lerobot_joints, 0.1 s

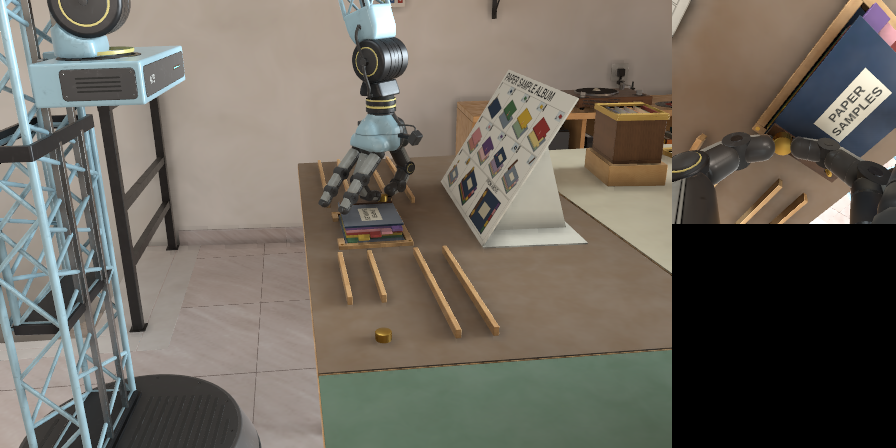R joints -9 49 -17 118 42 19 99, 615 -51 43, 0 0 -100, -78 -62 0, 15, tips 0 -21 156, 30 126 155, 0 17 159, -30 126 155. Torso joints 665. Camera 526 -1330 448, -1 94 -34, 100 -1 -3
{"j1.pos": -8.8, "j2.pos": 48.6, "j3.pos": -16.7, "j4.pos": 117.8, "j5.pos": 41.6, "j6.pos": 19.2, "j7.pos": 98.9, "grip.pos": 10, "thumb_x.pos": 0.0, "thumb_y.pos": -21.3, "thumb_z.pos": 156.3, "index_x.pos": 30.3, "index_y.pos": 126.1, "index_z.pos": 155.5, "middle_x.pos": 0.0, "middle_y.pos": 16.8, "middle_z.pos": 158.7, "ring_x.pos": -30.3, "ring_y.pos": 126.2, "ring_z.pos": 155.2, "t1.pos": 665.1}

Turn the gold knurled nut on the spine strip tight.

{"j1.pos": -13.9, "j2.pos": 50.1, "j3.pos": -22.6, "j4.pos": 117.6, "j5.pos": 50.0, "j6.pos": 22.6, "j7.pos": 121.5, "grip.pos": 0, "thumb_x.pos": 0.0, "thumb_y.pos": -14.6, "thumb_z.pos": 152.9, "index_x.pos": 30.3, "index_y.pos": 126.8, "index_z.pos": 155.7, "middle_x.pos": 0.0, "middle_y.pos": 4.6, "middle_z.pos": 152.1, "ring_x.pos": -30.3, "ring_y.pos": 125.8, "ring_z.pos": 155.7, "t1.pos": 664.4}
